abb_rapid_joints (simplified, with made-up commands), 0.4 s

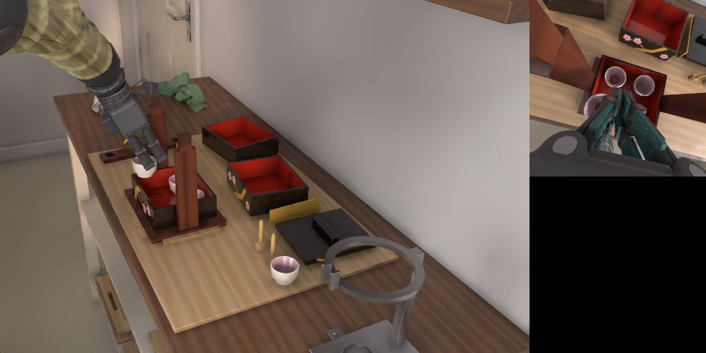R joints 143 23 61 127 -76 -57 82, 566 56 994, 39 9 -92, 22 -97 0, 4. Torso joints 476. Base. Camera 523 -967 1517, 23 84 -49, 97 -25 4
MoveAbsJ [142.6,22.7,61.4,126.8,-76.1,-56.7,81.9], v10, fine, tool0;
g_MoveTo 3.8;
Set_torso [476.4];
Set_base [0.0,0.0,0.0];

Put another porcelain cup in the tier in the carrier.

MoveAbsJ [141.7,22.8,59.8,126.4,-78.0,-55.7,81.8], v50, fine, tool0;
g_MoveTo 0.1;
